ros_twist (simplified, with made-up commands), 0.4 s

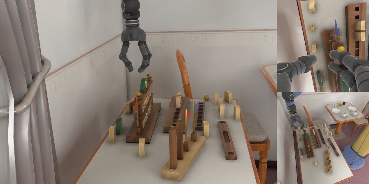R 829 -579 213, -3 2 -100, -87 48 4, 28, tips 0 -26 176, 15 25 178, -15 25 178. Base. Camera 978 855 541, -10 -95 -29, -99 12 -5

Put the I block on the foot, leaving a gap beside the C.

twist: {linear: {x: 0.092, y: 0.003, z: -0.169}, angular: {x: 0.00, y: -0.01, z: -0.09}}
gripper: {position: 0.028}
thumb: {thumb_x: 0.000, thumb_y: 0.000, thumb_z: 0.000}
index: {index_x: 0.000, index_y: 0.000, index_z: 0.000}
middle: {middle_x: 0.000, middle_y: 0.000, middle_z: 0.000}
cmd_vel: {linear: {x: 0.000, y: 0.000}, angular: {z: 0.000}}
